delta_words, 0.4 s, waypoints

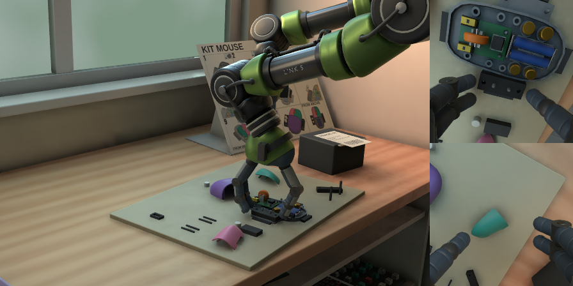R 120 365 1257, 0 100 0, 11 0 99, 71, tips 0 -44 146, 12 43 146, -12 43 147. L 107 422 1012, -1 100 1, 89 1 -45, 55, tips 0 37 145, 12 -36 147, -12 -36 147. Base. Camera 457, 1 29 96, 100 -3 0

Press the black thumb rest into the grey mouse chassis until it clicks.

R right 0 open 1t500500500i500500500m500500500 L left 31 up 14 away 22 tipnear 1 close 1t500500500i500500500m500500500 B500500500
